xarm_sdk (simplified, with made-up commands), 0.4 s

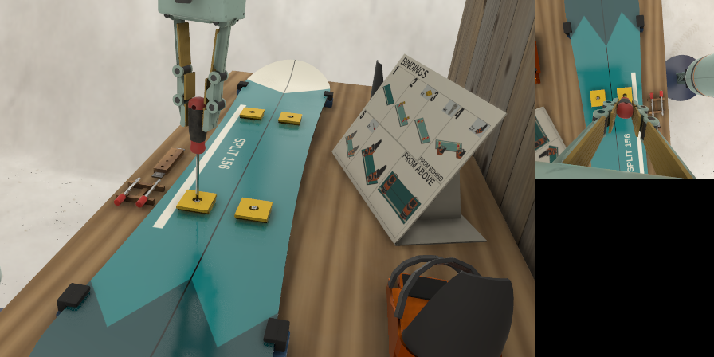R 27 -617 185, -5 1 -100, 26 97 0, 31. Base. Camera -765 -834 483, 88 10 -46, 14 -99 7
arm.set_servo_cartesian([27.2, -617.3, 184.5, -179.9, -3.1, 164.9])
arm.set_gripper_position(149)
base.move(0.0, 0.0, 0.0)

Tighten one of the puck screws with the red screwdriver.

arm.set_servo_cartesian([25.3, -620.5, 182.5, -178.9, -2.6, 127.0])
arm.set_gripper_position(112)
base.move(0.0, -0.1, 0.0)
